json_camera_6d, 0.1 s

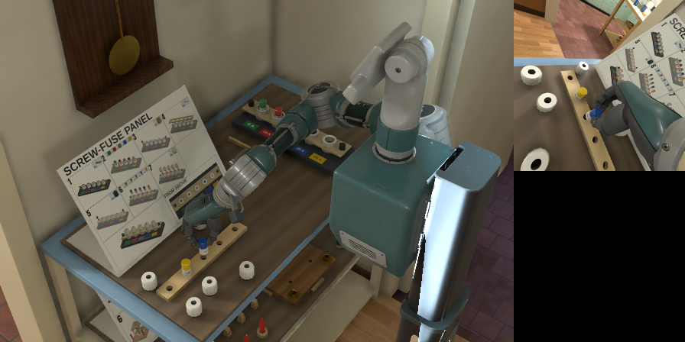R -129 166 1641, 0 75 67, -100 1 -1, 14, tips 15 32 124, 24 60 125, 6 60 125, -10 41 57, -21 40 52. Base. Camera 1309, 0 -74 -67
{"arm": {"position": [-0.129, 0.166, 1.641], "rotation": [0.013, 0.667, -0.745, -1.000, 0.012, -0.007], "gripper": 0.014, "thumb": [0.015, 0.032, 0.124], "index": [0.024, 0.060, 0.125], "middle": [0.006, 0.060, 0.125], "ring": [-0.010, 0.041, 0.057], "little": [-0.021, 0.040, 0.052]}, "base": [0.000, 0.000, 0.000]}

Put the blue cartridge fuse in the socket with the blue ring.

{"arm": {"position": [-0.120, 0.129, 1.628], "rotation": [-0.040, 0.665, -0.746, -0.999, -0.024, 0.033], "gripper": 0.000, "thumb": [0.016, 0.047, 0.119], "index": [0.023, 0.051, 0.123], "middle": [0.006, 0.052, 0.122], "ring": [-0.010, 0.042, 0.056], "little": [-0.021, 0.041, 0.052]}, "base": [0.000, 0.000, 0.000]}
